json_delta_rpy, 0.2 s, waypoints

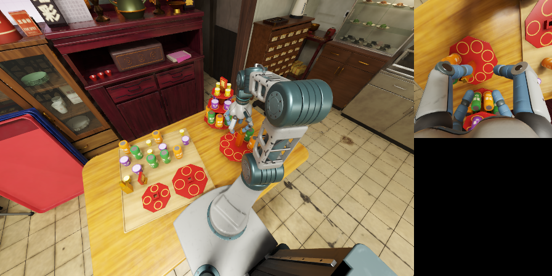R 373 -278 1001, 0 -1 -100, 91 41 0, 66, tips 0 -43 158, 42 0 158, 0 42 158, -42 0 158. Base. Camera 6 124 1544, 54 -32 -78, -51 -86 0

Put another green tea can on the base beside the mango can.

{"arm": {"position": {"x": 19.6, "y": 52.4, "z": -9.1}, "rotation": {"roll": 0.5, "pitch": 0.1, "yaw": -0.4}, "thumb": {"thumb_x": 0.0, "thumb_y": 0.6, "thumb_z": -0.1}, "index": {"index_x": 0.1, "index_y": 0.0, "index_z": -0.1}, "middle": {"middle_x": 0.0, "middle_y": 0.1, "middle_z": -0.1}, "ring": {"ring_x": 0.2, "ring_y": 0.0, "ring_z": -0.1}}, "base": {"forward": 0.3, "left": 0.0, "turn_left": 0.0}}
